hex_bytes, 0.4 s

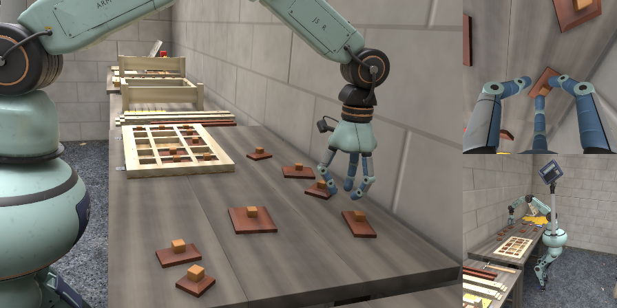R 254 316 750, 0 100 0, 100 0 2, 34, tips 0 -25 146, 22 12 146, -22 13 146. Base. Camera 388, 1 32 95, 100 -4 0

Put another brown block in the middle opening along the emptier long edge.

6D39358227F680783CC2C800800800800800800800800800800800800
